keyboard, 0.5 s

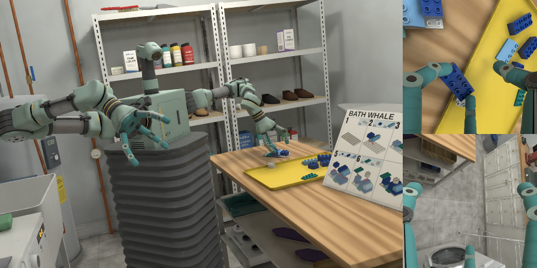R -156 195 964, 69 62 -37, -18 -34 -92, 142, tips 0 -82 147, 71 41 147, -71 41 147. L 299 415 1597, 42 90 -9, 88 -43 -19, 67, tips 0 47 147, 34 -18 147, -35 -19 147. Base. Camera 501, -3 19 98, 99 13 0

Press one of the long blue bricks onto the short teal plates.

R> w1 L> d10 f1 w109 e21 x15
